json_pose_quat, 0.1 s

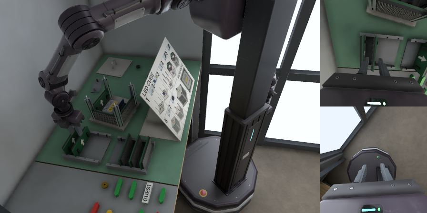R -40 -258 592, 0 0 -100, -100 0 0, 40. L 245 648 930, 0 0 -100, -77 -63 0, 28. Base. Camera -521 695 1724, 59 -37 -72, -59 -80 -8
{"right": {"position": [-0.040, -0.258, 0.592], "rotation": [0.002, 0.707, -0.707, 0.000], "gripper": 0.040}, "left": {"position": [0.245, 0.648, 0.930], "rotation": [0.000, 0.904, -0.427, 0.001], "gripper": 0.028}, "base": [0.000, 0.000, 0.000]}

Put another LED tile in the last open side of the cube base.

{"left": {"position": [0.246, 0.648, 0.930], "rotation": [0.001, 0.904, -0.428, 0.001]}}
